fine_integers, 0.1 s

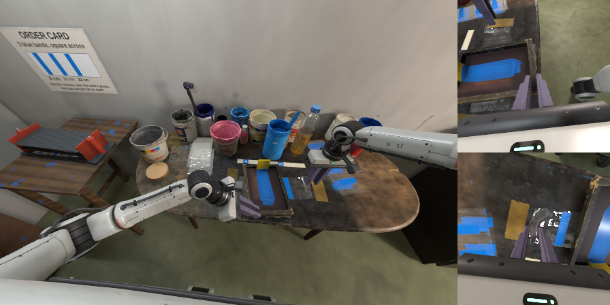R 525 -303 55, 0 0 -100, -7 100 0, 22. L 376 -67 53, 8 -67 -74, -99 -11 0, 14. Base. Head 6 47. Camera 149 8 600, 68 7 -73, 10 -100 0
52508,-30257,5538,1148,-31358,-26,2224,37577,-6730,5298,19044,-17018,7377,1430,0,0,0,980,8215

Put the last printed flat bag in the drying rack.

52506,-30234,5528,1154,-31379,-23,2224,37597,-6741,5356,19020,-17039,7477,8,0,1,3,1008,8203
